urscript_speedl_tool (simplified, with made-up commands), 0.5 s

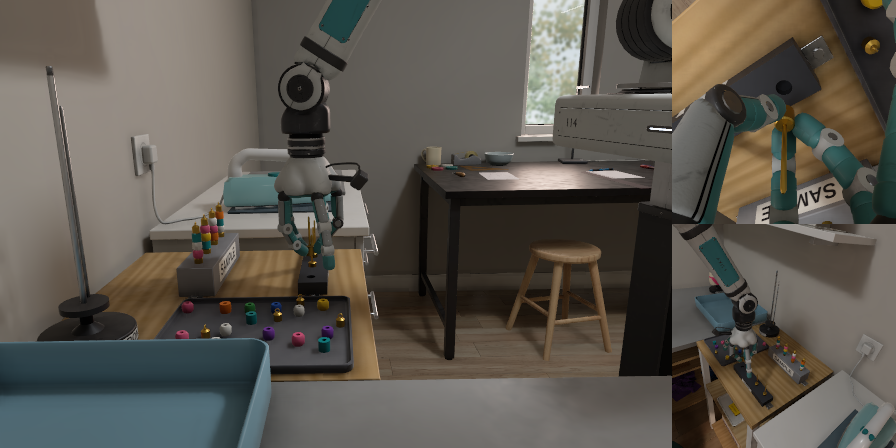R -48 237 808, 0 100 0, -100 0 -4, 9, tips 0 -12 146, 89 -29 145, 8 10 146, -7 10 146, -94 -31 144. Base. Camera 313, 0 24 97, 100 2 0

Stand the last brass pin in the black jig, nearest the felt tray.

speedl(in_tool([-0.001, 0.001, 0.065, -0.01, 0.00, -0.02]), a=5)
rq_move(255)
set_thumb([0.000, 0.000, 0.000])
set_index([0.000, 0.000, 0.000])
set_middle([0.000, 0.000, 0.000])
set_ring([0.000, 0.000, 0.000])
set_little([0.000, 0.000, 0.000])
set_base([0.000, 0.000, 0.000])
